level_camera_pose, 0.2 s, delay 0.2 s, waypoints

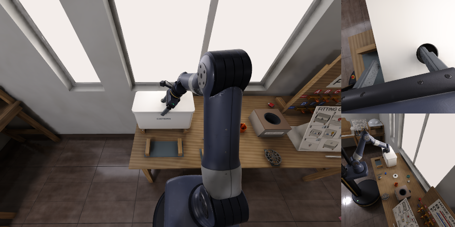R -43 576 516, -52 85 0, 0 0 100, 89. Base. Camera 802, 0 78 63, 100 0 0
R489644379448585500500500600089 B500500500

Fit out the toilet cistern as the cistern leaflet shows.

R492640379448585501501500600090
